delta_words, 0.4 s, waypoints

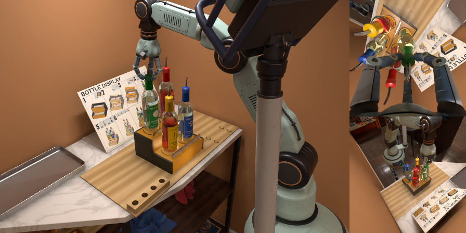R -105 428 1036, -6 100 4, -78 -8 62, 29, tips 0 -22 145, 18 13 146, -21 12 146. Base. Camera 806, 0 51 86, 100 1 0

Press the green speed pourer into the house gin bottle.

R right 0 open 4t500498500i503501500m498501500 B500500500
